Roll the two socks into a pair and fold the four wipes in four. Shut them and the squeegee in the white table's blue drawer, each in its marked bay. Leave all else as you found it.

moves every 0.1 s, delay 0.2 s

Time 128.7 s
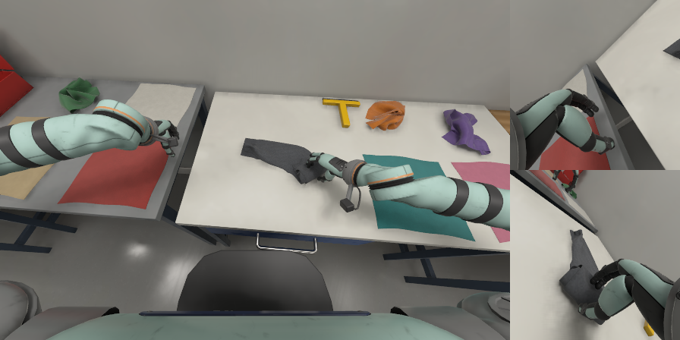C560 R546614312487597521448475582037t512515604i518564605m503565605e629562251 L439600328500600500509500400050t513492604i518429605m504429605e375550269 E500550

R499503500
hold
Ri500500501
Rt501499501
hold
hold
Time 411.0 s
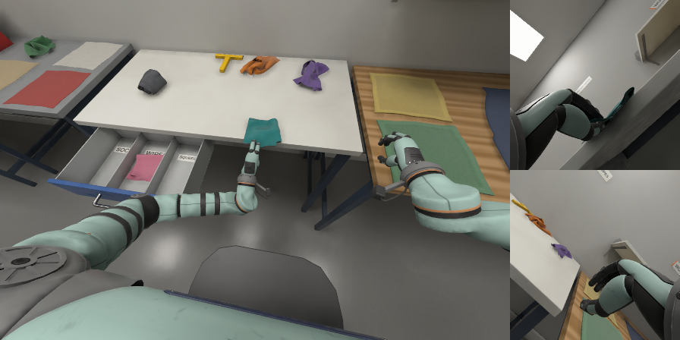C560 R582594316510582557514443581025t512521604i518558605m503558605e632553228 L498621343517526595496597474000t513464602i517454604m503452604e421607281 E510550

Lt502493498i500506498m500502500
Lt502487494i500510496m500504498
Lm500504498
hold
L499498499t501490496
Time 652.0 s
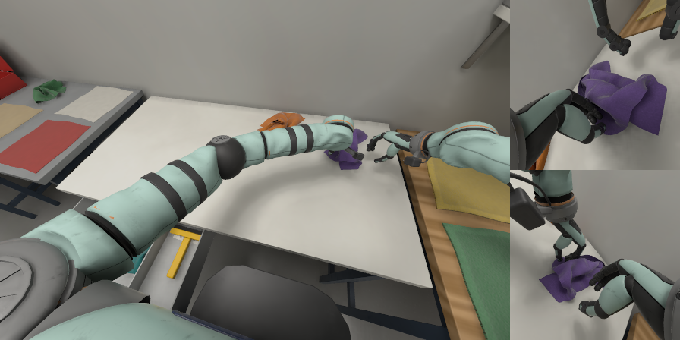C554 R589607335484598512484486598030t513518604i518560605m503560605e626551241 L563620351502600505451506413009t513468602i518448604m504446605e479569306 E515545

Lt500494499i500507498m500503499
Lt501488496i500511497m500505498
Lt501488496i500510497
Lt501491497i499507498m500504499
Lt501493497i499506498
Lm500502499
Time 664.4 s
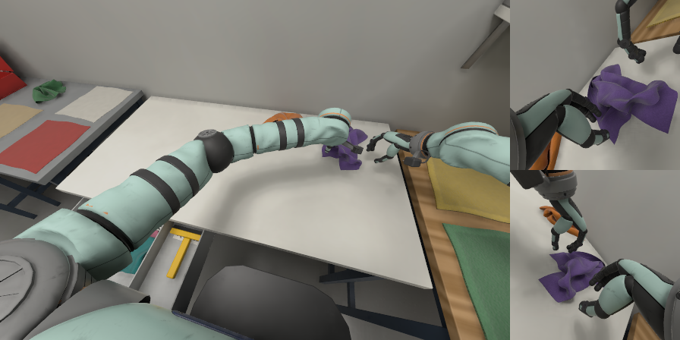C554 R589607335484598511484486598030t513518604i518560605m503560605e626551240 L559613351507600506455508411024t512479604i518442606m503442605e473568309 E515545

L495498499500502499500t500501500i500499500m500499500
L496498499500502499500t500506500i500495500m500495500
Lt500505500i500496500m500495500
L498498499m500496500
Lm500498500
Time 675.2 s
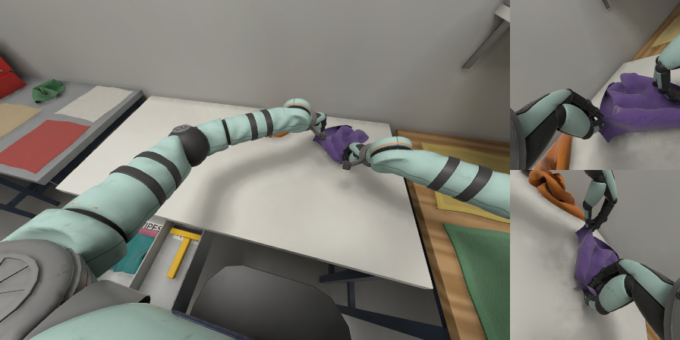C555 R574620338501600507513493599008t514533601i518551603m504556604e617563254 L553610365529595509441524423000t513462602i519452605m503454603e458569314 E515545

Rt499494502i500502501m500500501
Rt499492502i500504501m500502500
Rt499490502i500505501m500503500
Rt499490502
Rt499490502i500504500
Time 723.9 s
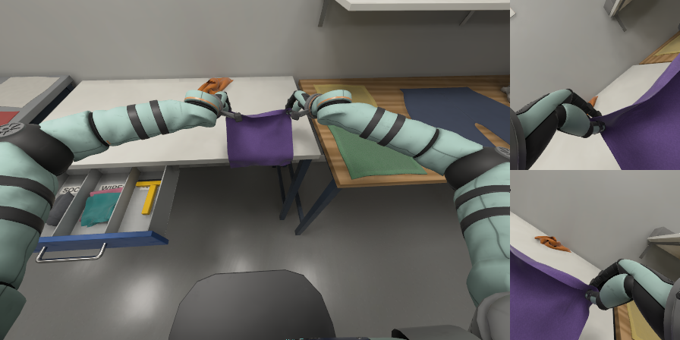C555 R530593376467588534495463593000t514536603i517546605m504544604e602562290 L478593373516591537504537407000t512466605i519458605m503464604e409554294 E497545

R499502503
L500499499
hold
hold
R500498499
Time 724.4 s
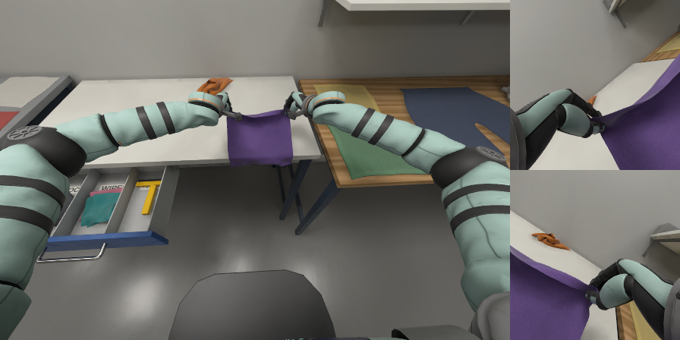C555 R530597380467588534496463593000t514536603i517546605m504544604e599564292 L478596378516591538504537407000t512466605i519458605m503464604e412556295 E497545

hold
hold
hold
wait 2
R500498502 L499498503
R499498506 L499498507
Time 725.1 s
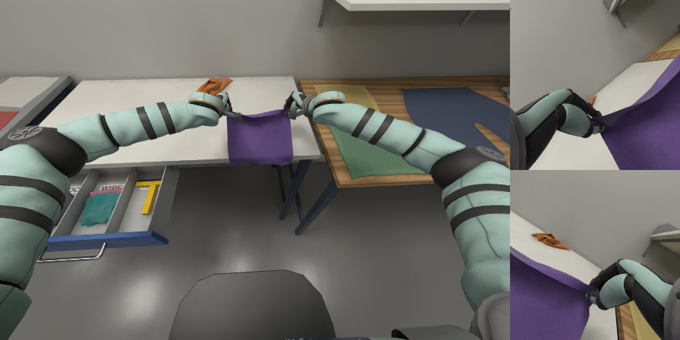C555 R530597380467588534496462593000t514536603i517546605m504544604e599564292 L478596378516591538504538407000t512466605i519458605m503464604e412556295 E497545

R499498510 L500498510
R499498513e489494508 L499498512
R499498514 L498498513
R499498513 L499499513
R499498509 L499499510
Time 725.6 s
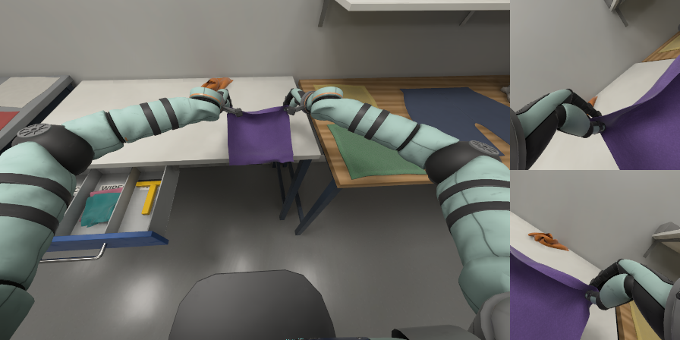C555 R530597386467588534496463593000t514536603i517546605m504544604e596563294 L478596383516591538504537407000t512466605i519458605m503464604e415556296 E497545

R499498506 L499498506
L499497502
hold
hold
R500498499
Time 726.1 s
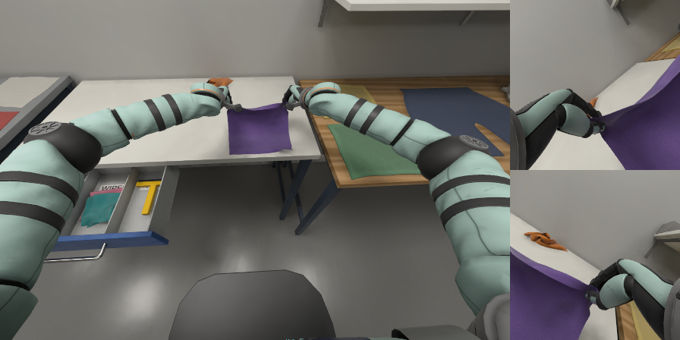C555 R530597390467588534496463593000t514536603i517546605m504544604e593562296 L477596388516591538504537407000t512466605i519458605m503464604e418556297 E497545

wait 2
R501499493501500500500 L502499493501500500500
R503499487502500500500 L504499487503500500500e496502499
R504499481504500500500 L504499482504500500500
R503500478506500500500 L505500478505500500500
R503502477508500500500 L503503477507500500500
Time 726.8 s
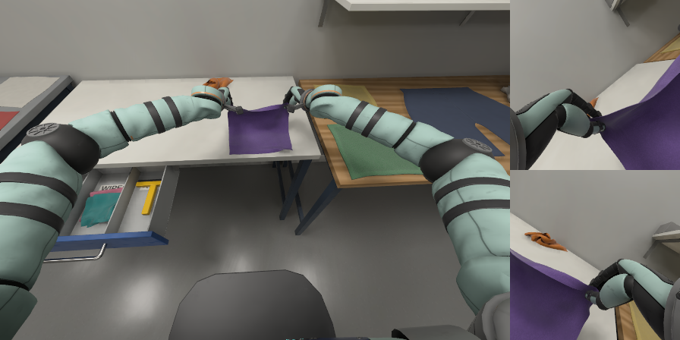C555 R530597388468588535496461592000t514536603i517546605m504544604e595563294 L478596385516590540504540408000t512466605i519458605m503464604e417556297 E497545

R501505477509500500500 L502505477510500501500
R500508477511500501500 L501508477511500501500
R500511478512500501500 L501510478512500501500e493521491
R501512479513500501500 L501512479512500500500e495522490
R501513480513500501500 L501513479513500500500e496525489
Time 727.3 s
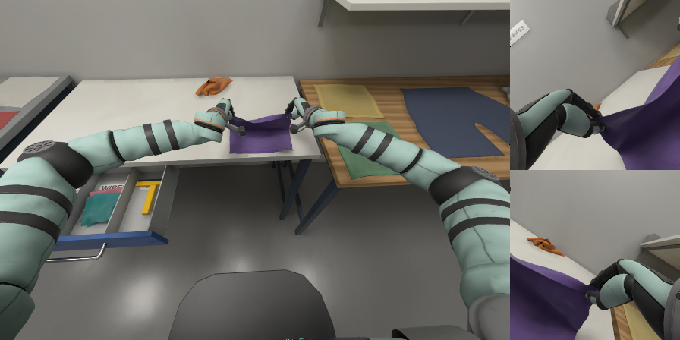C555 R532599376467581549496447585000t514536603i517546605m504544604e603574285 L480599374515583553504553415000t512466605i519458605m503464604e410564293 E497545

R500514480513500501500e499533476 L501514480513500501500
R500515481513500501500 L501515481513500501500
R500516482513499501500 L500516482513500501500
R500517482512499500500 L501516482512500500500
R500517483511500500500 L501517483511500500500
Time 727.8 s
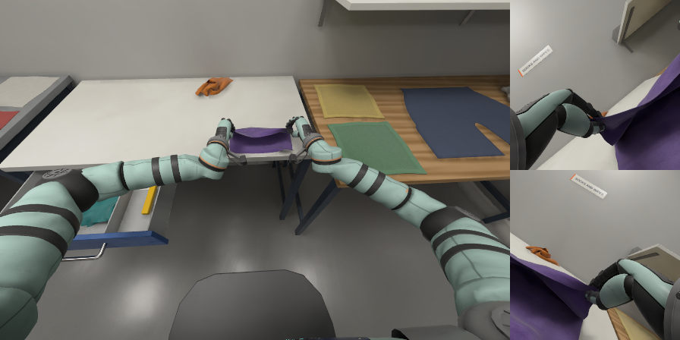C555 R532606366466566567497428570000t514536603i517546605m504544604e603592272 L480606364514568572503572431000t512466605i519459605m503464604e408577287 E497545

R501516485511501501500 L500517485510500501500
R500513488508500501500 L500513488507500501500
R500509492504500500500 L500508492504500500500e503506497
R500504496 L500504496
R499500499501500500500 L500500498501500500500
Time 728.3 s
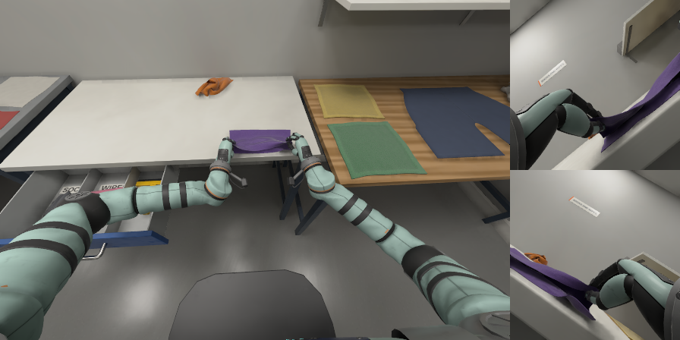C555 R533615359465552578497416555000t514536603i517546605m504544604e597608256 L481614356513554583502584446000t512466605i519459605m503464604e409589281 E497545

hold
R500498499
hold
R500498498 L496499499
R500499498 L494499498
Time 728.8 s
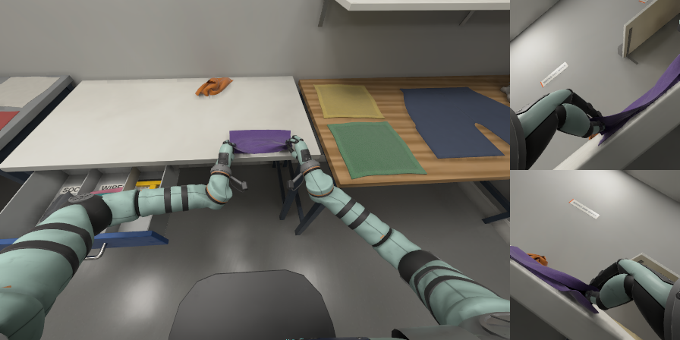C555 R533617358466551579497415553000t514536603i517546605m504544604e596610254 L481616355513552584503585447000t512466605i519459605m503464604e409589280 E497545

L495499498
hold
hold
hold
R501498499t501513495i499489496 Lt502481492i497513494m501503498
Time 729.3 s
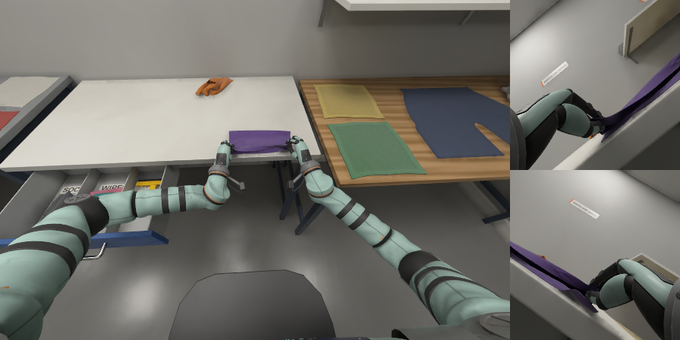C555 R533617358466551579497415553000t514536603i517546605m504544604e596610254 L479616355513552584503585447000t512466605i519459605m503464604e408589280 E497545

Rt500506498i500493498m500499500 Lt502489496i498506497m501498499
R500498499t499499501i500499500m500502501 Lt501499499i499497500m500492501
Rt499496501i500501500m500503501 Lt501503500i499495500m500490501
Rt499496501 Li499496499m500490501
Lt500504500i499497499m501493500
L500498499t500501500i500498500m501498500
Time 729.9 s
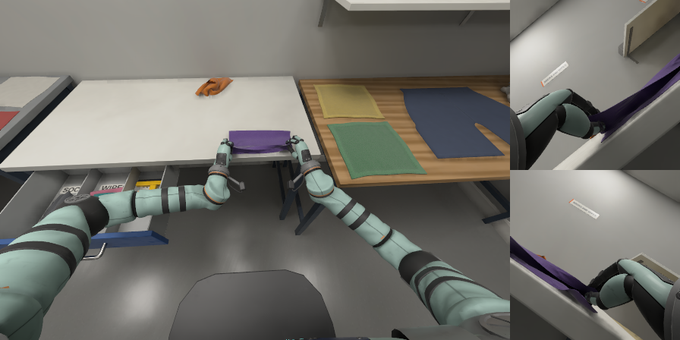C555 R533617358466551579497415553001t513533604i517547606m504546605e596610254 L479616355513552584503585447000t513467604i518454605m503456605e408589280 E497545

Li500500501m500501500
Rt500498500i500503500m500503500 Lt500502500i500498500m500499500
R500497499 L500498499i500498500
L500497499
hold
Rt501497500i500503500m500503500 Lt500503500i500497500m500497500
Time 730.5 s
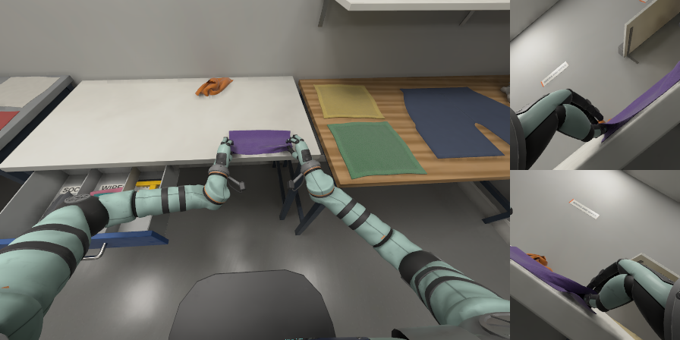C555 R533616358466551579497415553007t512530604i517549605m504549605e596610254 L479616355513552584503585447007t513470604i518451605m504451605e408589280 E497545

R499498499
R499497499t500496500i500503500m500503500 L499498499t500504500i500497500m500496500
hold
L500498499
hold
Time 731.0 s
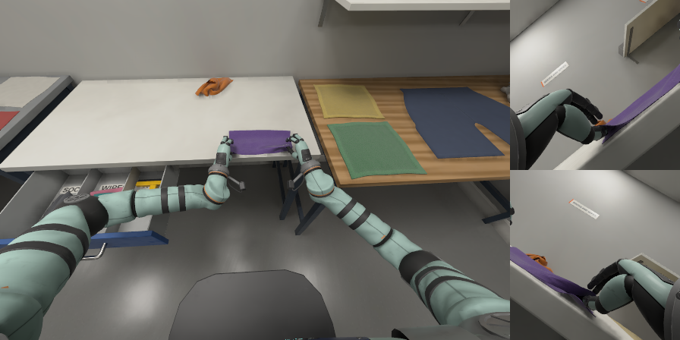C555 R533616358465551579498415553014t513526604i517553605m504553605e596610254 L479616355513552584503585447014t512474604i518447605m504447605e408589280 E497545

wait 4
R506498499 L495498499
R513498499e509495499 L489498499
R518498500 L485498498
R521497501 L482497498
R518497500 L483497498e488491497
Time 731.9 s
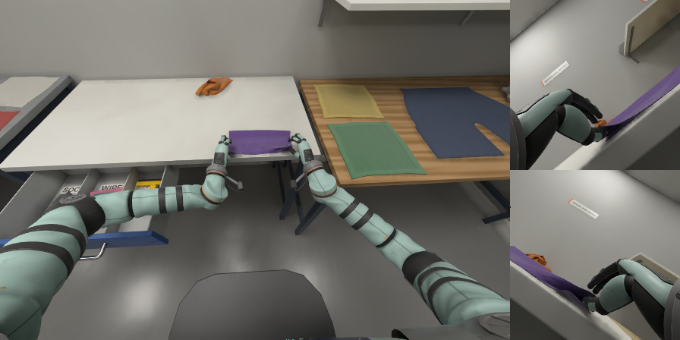C555 R536616358465551579497415553016t512525604i517553605m504553605e598609254 L477615355513552584503585447016t512475604i518447605m504446605e406588279 E497545

R513496500t500498500i500503500m500503500 L485497498t500503500i500497500m500498500
R509495500497501499500t500497500 L486496499498500500500
R506494500495502498500 L488495498496499500500i500497500m500497500
R504491500494502499500t500496500i500504500m500504500 L489493498496499500500t500504500i500496500m500496500
R503489501493501499500t500498500i500502500m500502500 L489492498496499501500t500503500i500497500
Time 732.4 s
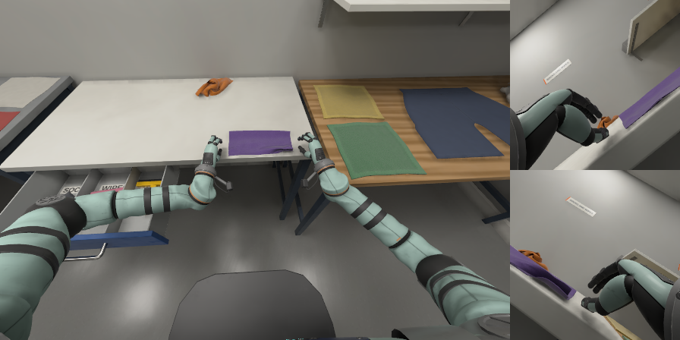C555 R544615358466552578497416555019t512524604i517555605m504555605e603606252 L468615355513553584503584446020t512477604i518445605m504445605e399585277 E497545

R502487501493501498500t500495500i500505500m500505500 L490490498496499501500t500505500i500495500m500495500
R501485500494502498500t501498500i500502500m500502500 L492489498496499500500t500503500i500497500m500498500
R501484500494502498500t501494500i500506500m500506500 L494488497496499500500t500505500i500495500m500495500
R501483501493501498500t500498500i500502500m500502500 L494487497497499500500t500503500i500498500m500498500
R500486501494501499500t500495500i500504500m500504500 L496489497497500500500t501504500i500496500m500496500e495489502
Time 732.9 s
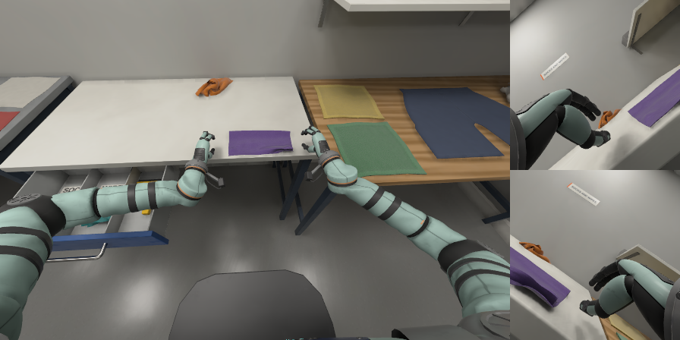C555 R546610359470562572497424564029t512519604i517560606m504560605e611596258 L463611354511560579503580439030t512482604i518439605m504439605e394580276 E497545

R500489500497501499500m500503500 L498492497
hold
R500497499499500500500i500501500 L500497499t500501500
hold
hold
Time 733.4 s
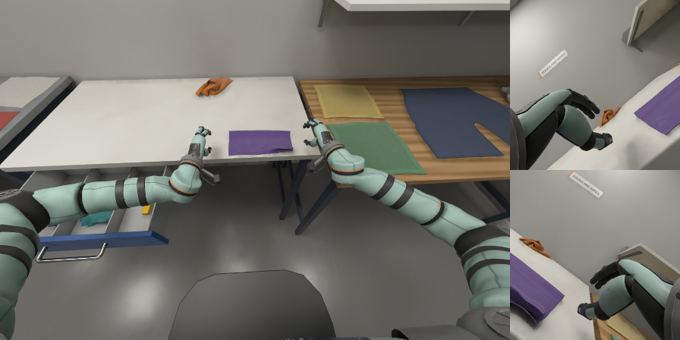C555 R547605359473569568496429570039t513514604i518565606m504565605e614588263 L461607353511563577503577436039t513486604i518435605m504435605e391576275 E497545

R499497499499500499500t500498500i500502500m500501500
R499496499497500498500t500497500i500503500m500502500
R498495500495499498500t500496500i500504500m500504500
R497495501494499497500t500498500i500502500m500502500
R497495501493500496500t500495500i500505500m500505500
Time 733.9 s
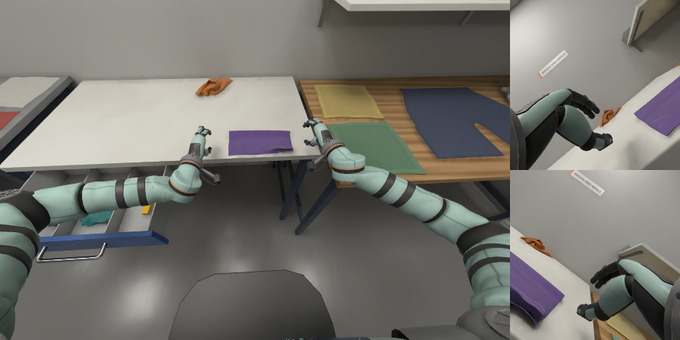C555 R546604359474571566495431572042t513512604i518567606m504567605e615586264 L461607353511563577503577436040t513487604i518434605m504435605e391576276 E497545

R495495500493500496500t500498500i500502500m500502500
R494495500493500497500t500494500i500506500m500506500
R494496500493499497500t500498500i500502500m500502500
R493496501493499496500t500494500i500506500m500506500
R493496501493500496500t500497500i500502500m500502500
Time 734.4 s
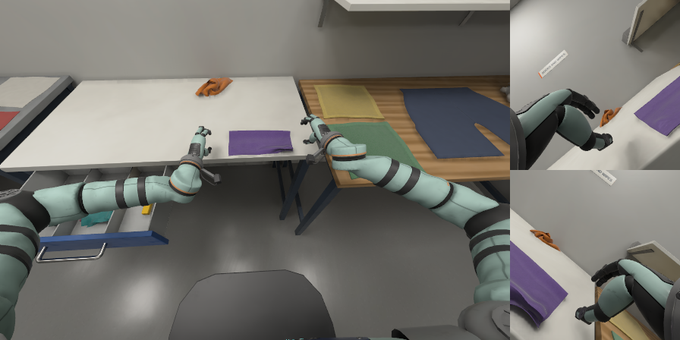C555 R544603360478580556491441581052t512507604i518572606m503572605e615578271 L461607353511563577503577436040t513487604i518434605m504435605e391576276 E497545

R492496501493500497500t500493500i500506500m500506500
R491497501493499497500t500497500i500502500m500503500
R490497502493499496500t500494500i500506500m500507500
R490497501493500496500t500497500i500503500m500503500
R490497501493500496500t500494500i500506500m500506500e490490515
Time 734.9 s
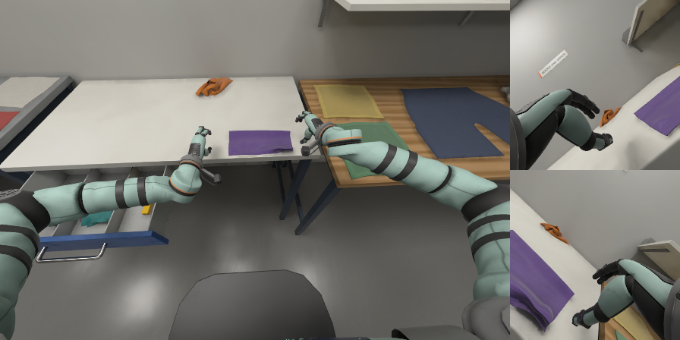C555 R540602361483588544487453588066t512500605i518579606m503579605e612572278 L461607353511563577503577436040t513487604i518434605m504435605e391576275 E497545

R490498502493500496500t500497500i500503500m500503500e489490515
R489498502493500497500t501495499i500505499m500506500
R489497501493499497500i500502499m500503499
R489498501494495496500t500496499i500503499m500504500
R488499501495491496500
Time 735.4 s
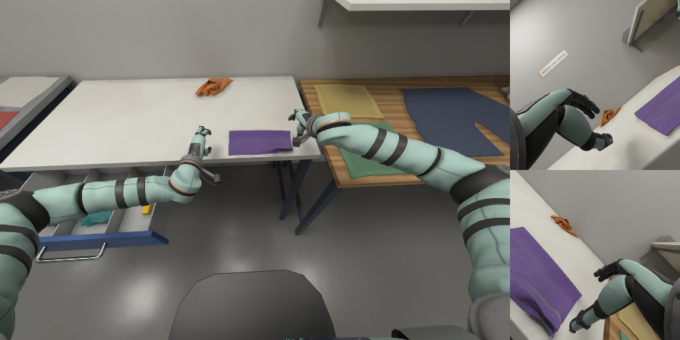C555 R535602362489594532484467593080t512493604i518586605m503586605e606567285 L461607353511563577503577436040t513487604i518434605m504435605e391576275 E497545

R486499502495487497500
R484501503495484497500
R481502503496484496500
R479503502496484496500
R479504503496483497500
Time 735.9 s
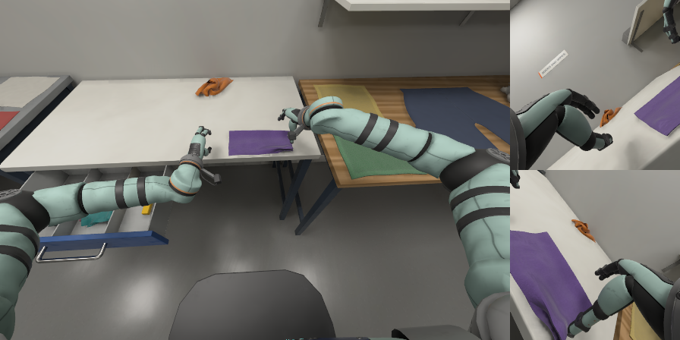C555 R528603363491598520464479591081t512489603i518589604m503590605e601563291 L461607353511563577503577436040t513487604i518434605m504435605e391576275 E497545

R479505503496483497500
R480505502496484496500
R482506502496484496500
R484507502496483497500
R486507502497483498500
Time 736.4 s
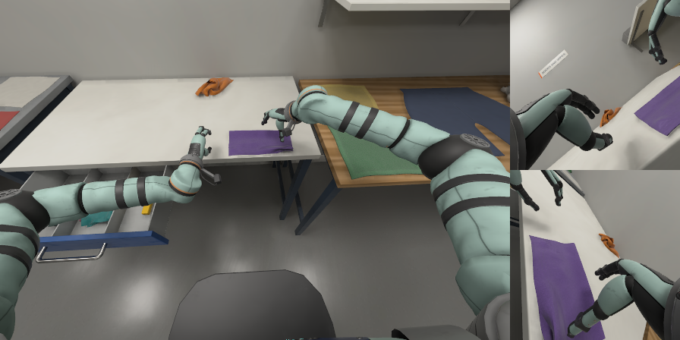C555 R516606365494599509436489576081t512489603i518589604m503590605e592561297 L461607353511563577503577436040t513487604i518434605m504435605e391576275 E497545

R488508502498483498500
R490511501499483498500
R493514500500483499500
R496517500500485499500
R498516500500491500500
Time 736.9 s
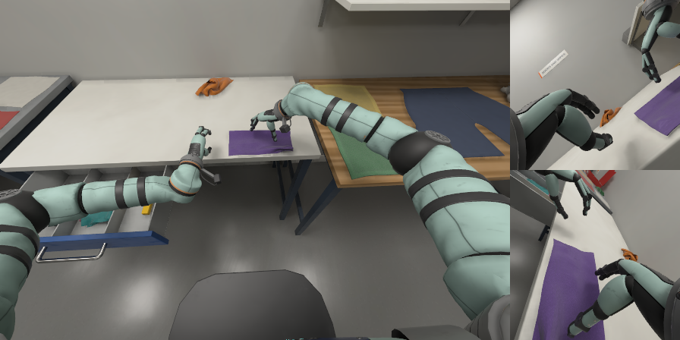C555 R509612366497600502415497552081t512489603i518589604m503590605e580564301 L461607353511563577503577436040t513487604i518434605m504435605e391576275 E497545

R500514499500496500500
R501507498
R500501498501500500500
hold
Rt501501501
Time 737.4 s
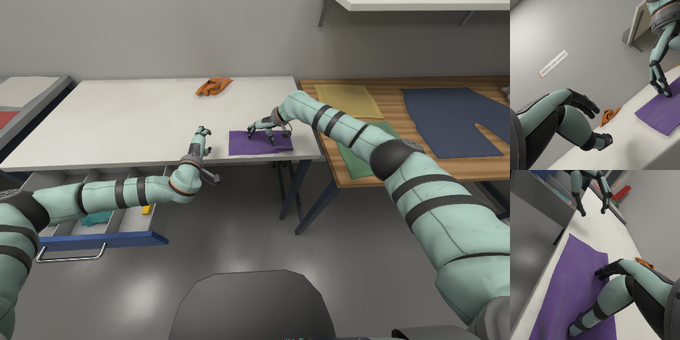C555 R507620366497600501407497538081t512489603i518589604m503590605e574569301 L461607353511563577503577436040t513487604i518434605m504435605e391576275 E497545

Rt502501501
R501500501500503501500
R501500502500507501500
R501500503501510500500t502502501
R500500504501512500500t502503501
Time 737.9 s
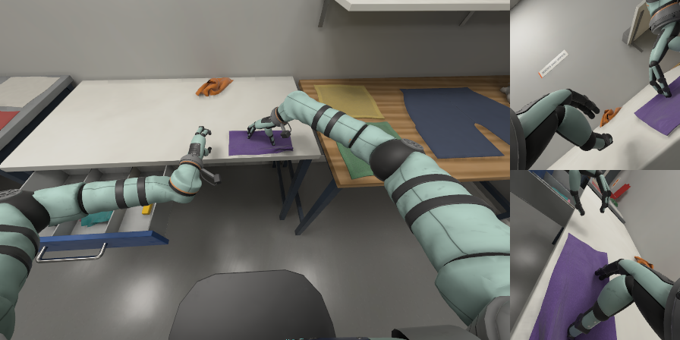C555 R507620367497600501409497541081t512488603i518589604m503590605e574569302 L461607353511563577503577436040t513487604i518434605m504435605e391576275 E497545

R500500505500514501500e500495502
R500501504500514501500t502504502
R500501504501514500500
R500501504501514500500t502505502
R500500503500513501500
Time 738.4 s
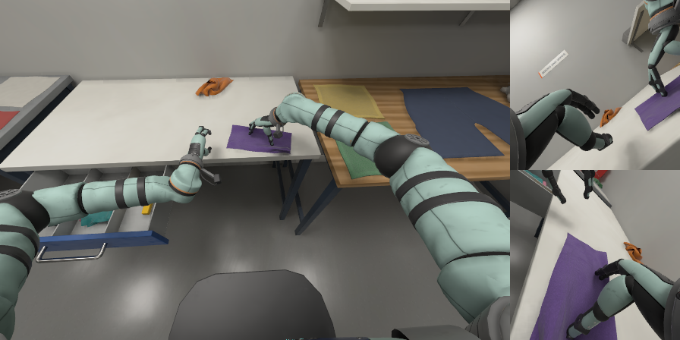C555 R507620370498600502421497561081t512487602i518589604m504590605e575566302 L461607353511563577503577436040t513487604i518434605m504435605e391576276 E497545

R500500503500513501500t502506502m500500499
R500501503501514500500
R500501503501514500500t502506502
R499501502501514501500
R499500502501514501500m500500501
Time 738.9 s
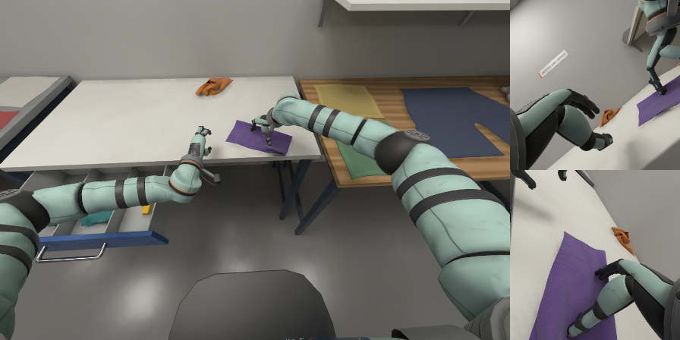C555 R507620372499600502438498579081t512488603i518589604m504590605e575564303 L461607353511563577503577436040t513487604i518434605m504435605e391576276 E497545

R500501503501514500500t503506502
R500501503501514500500
R500501501501514501500t503506502
R500501501501513501500
R500501500501513500500
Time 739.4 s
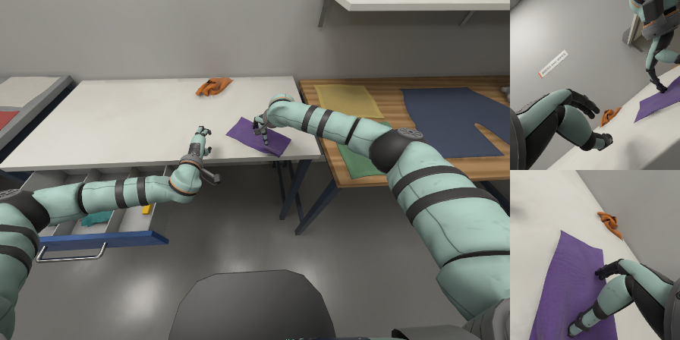C555 R507620374500600502460498592081t512490603i518589604m504590605e572564304 L461607353511563577503577436040t513487604i518434605m504435605e391576276 E497545

R500501500502514500500
R499501499502514501500
R499501498501514501500t503504501
R500501498501514500500t504503501
R500501498502514500500e490500501
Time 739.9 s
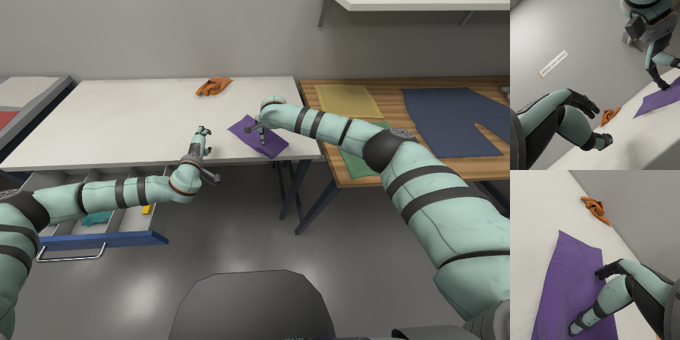C555 R507619375500600502484498599081t512491604i518589604m504590605e569564304 L461607353511563577503577436040t513487604i518434605m504435605e391576276 E497545

R500501498502514500500
R500501498501514500500t504502501
R499501498501514500500
R500501498502514500500t504501501
R500501497502514500500
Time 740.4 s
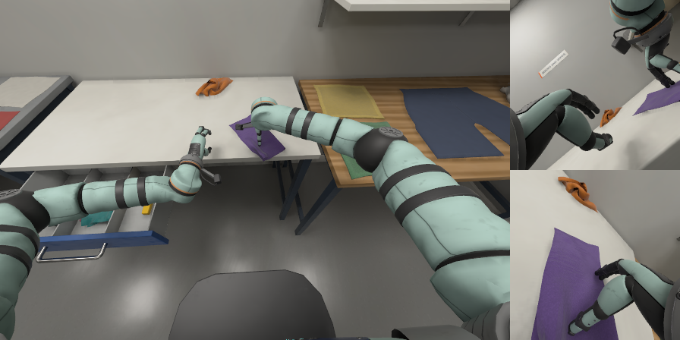C555 R506620374501600502510498600081t513491604i518589604m504590605e564564305 L461607353511563577503577436040t513487604i518434605m504435605e391576276 E497545

R500501496502514500500
R500501495501514500500
R500501495501513500500t503501500
R500501496502511500500
R500501497502508500500
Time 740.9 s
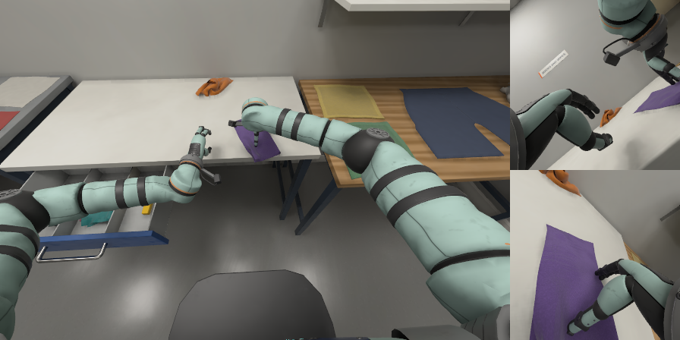C555 R506620373501600502534498594081t514491604i518589604m504590605e558565305 L461607353511563577503577436040t513487604i518434605m504435605e391576276 E497545

R500501498t502500500
hold
Rt501501500
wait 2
Rt501502500
Rt501502500
Rt501503500
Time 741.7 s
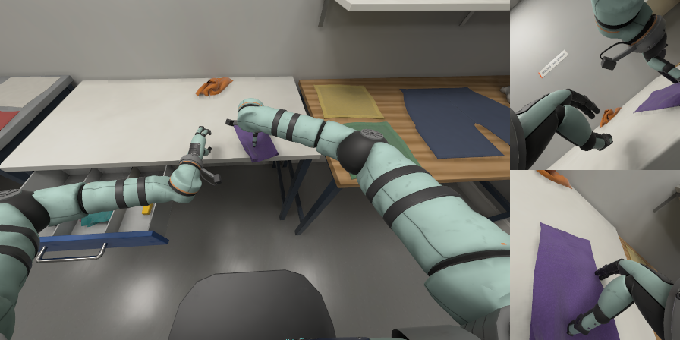C555 R506620372501600502542497591081t514490603i518589604m504590605e555565304 L461607353511563577503577436040t513487604i518434605m504435605e391576276 E497545

hold
Rt501504501
Rt501503501
hold
Rt500503500
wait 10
Rt499502501
hold
hold
Rt499502500
hold
hold
hold
hold
hold
hold
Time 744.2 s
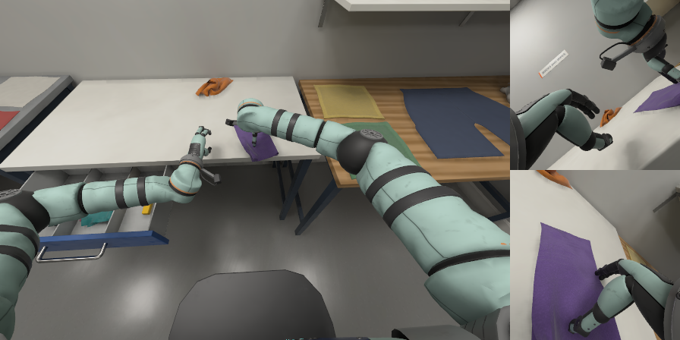C555 R506620372501600502543498590081t513492602i518589604m504590605e555565304 L461607353511563577503577436040t513487604i518434605m504435605e391576276 E497545

R501496499501498499500
R500492499501494499500
R498490500501491500500t499499501
R497490500501488500500t500497501
R497493499501486500500t500496501e509495501
R497497499500485501500e510496501
